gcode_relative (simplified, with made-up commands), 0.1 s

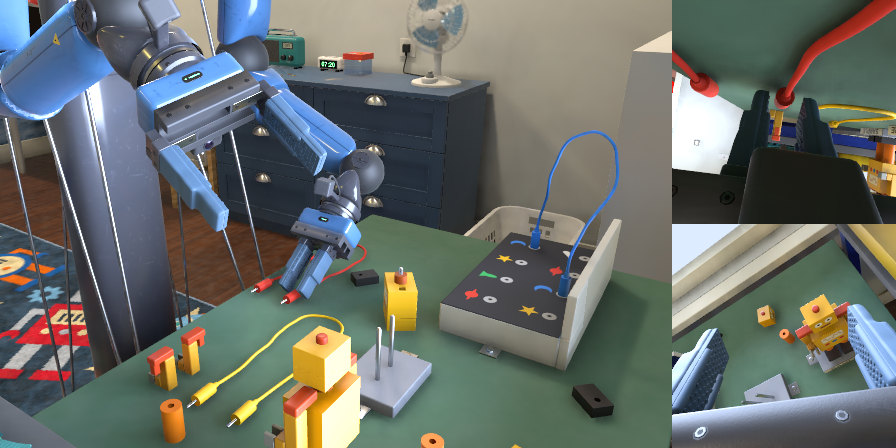R 456 -241 292, 82 -6 -58, -25 -93 -26, 94. L 276 24 22, -3 -79 -61, 100 -3 0, 24. Base. Camera 768 -595 444, -52 77 -38, 83 56 0

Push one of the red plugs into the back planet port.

G4 P0
